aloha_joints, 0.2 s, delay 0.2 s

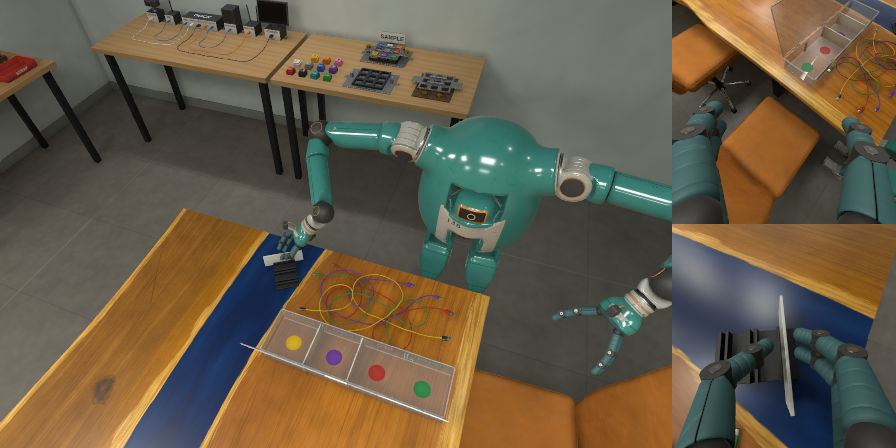R joints -13 80 -3 121 -156 75 13, 331 -586 824, 34 -57 -75, -87 -49 -1, 22, tips 0 -20 146, 12 19 147, -12 19 147. L joints 22 95 -6 114 114 -49 63, 467 309 1036, 46 -54 -70, -77 -64 -1, 126, tips 0 75 145, 12 -74 147, -12 -74 147. Torso joints 469. Base. Camera 1100 -19 2017, -60 -28 -75, -37 93 -4
[0.384, 1.649, -0.096, 1.992, 1.981, -0.863, 1.104, 1.00, 0.000, 0.075, 0.145, 0.012, -0.074, 0.147, -0.012, -0.074, 0.147, -0.230, 1.398, -0.061, 2.108, -2.720, 1.303, 0.227, 0.17, 0.000, -0.020, 0.146, 0.012, 0.019, 0.147, -0.012, 0.019, 0.147, 0.469, 0.000, 0.000, 0.000]

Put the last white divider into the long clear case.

[0.383, 1.649, -0.096, 1.991, 1.981, -0.863, 1.103, 1.00, 0.000, 0.075, 0.145, 0.012, -0.074, 0.147, -0.012, -0.074, 0.147, -0.186, 1.346, -0.129, 2.067, -2.775, 1.295, 0.228, 0.17, 0.000, -0.020, 0.146, 0.012, 0.019, 0.146, -0.012, 0.019, 0.147, 0.469, 0.000, 0.000, 0.000]
